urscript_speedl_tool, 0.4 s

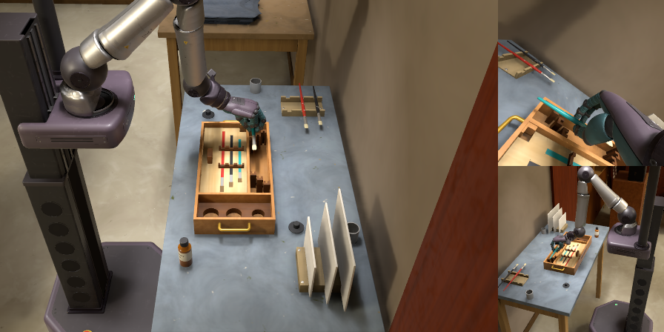R 32 998 1280, 27 96 1, 96 -27 0, 6, tips 15 37 124, 24 58 125, 6 59 125, -10 42 56, -22 42 51. Base. Camera 1108, 1 67 74, 100 -2 0

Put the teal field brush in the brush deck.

speedl(in_tool([-0.135, -0.085, 0.036, -0.02, 0.02, 0.00]), a=5)
rq_move(255)
set_thumb([0.000, 0.000, 0.000])
set_index([0.000, 0.000, 0.000])
set_middle([0.000, 0.000, 0.000])
set_ring([0.000, 0.000, 0.000])
set_little([0.000, 0.000, 0.000])
set_base([0.000, 0.000, 0.000])
